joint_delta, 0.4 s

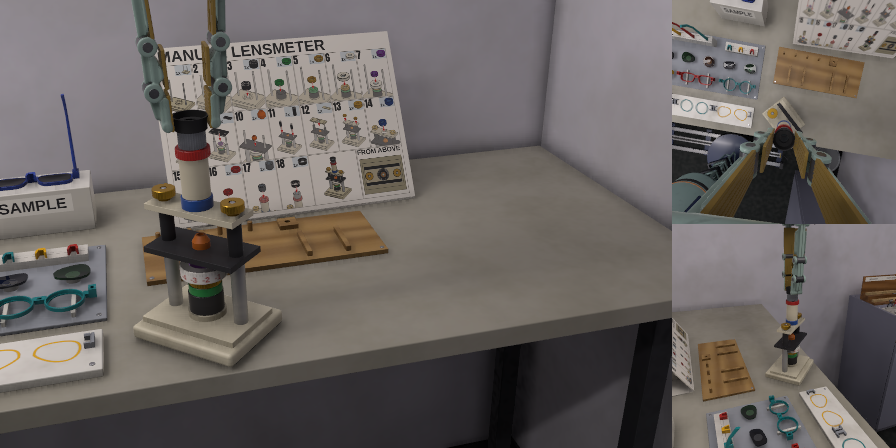R joints -27 26 109 0 45 142, 647 310 297, 0 0 -100, 91 -42 0, 39. Torso joints 203. Base. Camera 194 -435 547, 61 67 -42, 74 -67 -1

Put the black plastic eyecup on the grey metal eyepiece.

R500504504501492500490 B500500500
